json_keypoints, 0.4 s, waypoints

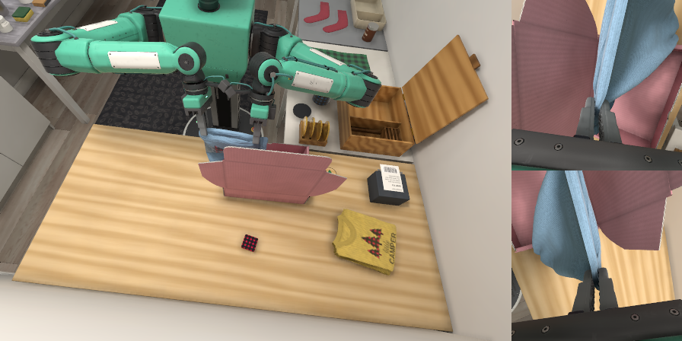R 545 73 269, 43 16 -89, 90 -7 42, 7. L 550 236 269, 43 0 -90, -90 0 -43, 7. Base. Camera 982 240 888, -46 1 -89, -11 99 7
{"right": {"points": [493.1, 53.9, 375.5, 532.2, 73.9, 263.1, 556.9, 72.0, 274.6]}, "left": {"points": [498.1, 237.0, 377.4, 537.5, 236.5, 263.2, 562.0, 236.4, 274.9]}, "base": [0.0, 0.0, 0.000]}

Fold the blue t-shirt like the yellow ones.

{"right": {"points": [501.3, 99.0, 374.5, 543.8, 119.3, 263.2, 568.6, 117.3, 275.8]}, "left": {"points": [506.5, 281.2, 375.9, 549.3, 281.3, 263.0, 573.9, 281.3, 275.7]}, "base": [0.0, 0.1, 0.001]}
